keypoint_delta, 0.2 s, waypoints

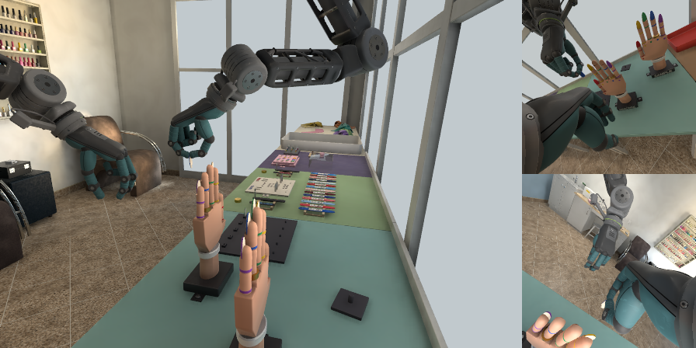R -152 159 646, -7 100 5, -97 -8 22, 0, tips 17 38 106, 19 51 108, 6 45 63, -10 43 56. L -307 221 598, 2 100 1, -98 2 -21, 24, tips 15 -27 124, 24 -67 125, 6 -67 125, -10 -40 66. Camera 425, 1 28 96, 100 -2 0

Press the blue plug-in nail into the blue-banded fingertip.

R515492454504499500495498502t501507497i501494496m500500500r500499501 L500500500496500499505500501t500500500i501500500m500499500r500500500
